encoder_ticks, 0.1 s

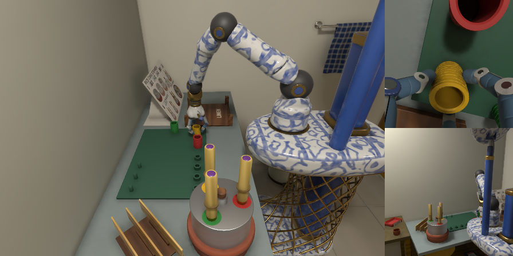R joints 11 48 -21 109 34 29 -43, 446 -203 51, 0 0 -100, 98 -21 0, 40, tips 0 -28 147, 24 14 147, -24 14 148. Torso joints 571. Camera 396 782 692, 6 -84 -54, -100 -4 -5
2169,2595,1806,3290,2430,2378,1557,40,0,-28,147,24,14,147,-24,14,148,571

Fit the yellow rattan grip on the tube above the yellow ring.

2168,2595,1806,3291,2430,2378,1556,22,0,-10,139,1,0,135,-1,0,135,571
